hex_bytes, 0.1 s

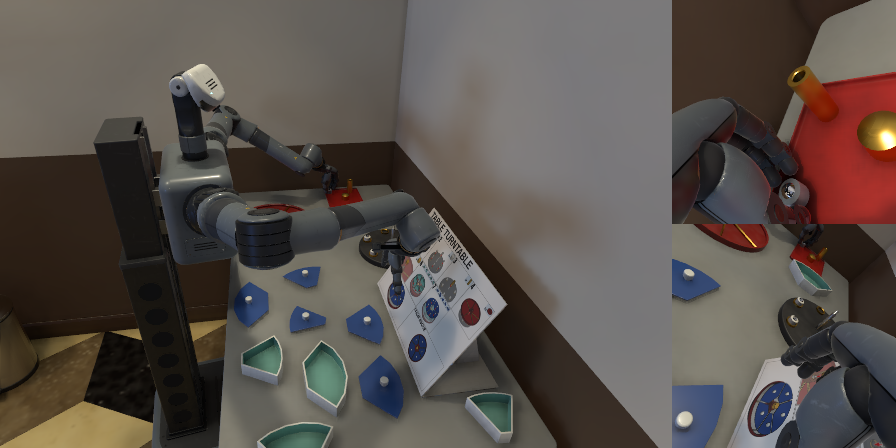R 158 661 873, 0 100 -1, -9 1 100, 96, tips 17 -13 122, 29 106 123, 6 107 125, -18 107 121. L -13 814 1694, 1 100 3, -58 3 -81, 27, tips 17 -24 124, 25 -67 125, 6 -67 125, -13 -40 67. Base. Camera 841, 1 51 86, 100 -2 0

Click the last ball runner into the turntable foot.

800800800800800800000800800800800800800800800800800800800806803801800800800D398007ED8007FE817800800817800800800800800800800
